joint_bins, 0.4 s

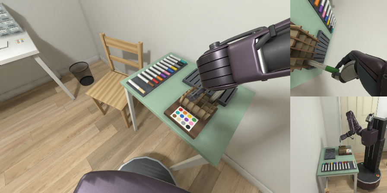R joints 158 16 -140 137 75 -75 72, 426 -163 183, 20 -76 -62, 97 24 3, 4, tips 15 27 105, 15 50 105, 5 38 53, -9 36 47, -18 35 43. Torso joints 496. Base. Camera 122 20 410, 59 17 -79, 28 -96 0

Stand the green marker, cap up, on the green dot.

125 127 128 125 132 130 121 0 128 128 128 128 128 128 128 128 128 128 128 128 128 128 128 128 128 128 128
